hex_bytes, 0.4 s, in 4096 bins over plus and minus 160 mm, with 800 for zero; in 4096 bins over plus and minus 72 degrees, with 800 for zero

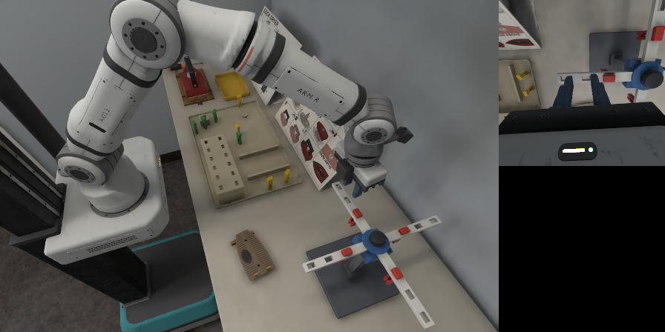R 227 542 359, 12 99 4, 37 -1 -93, 28. Base. Camera 811, -3 78 62, 100 4 0

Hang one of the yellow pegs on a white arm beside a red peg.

5A13169338057B07BDBF2800800800
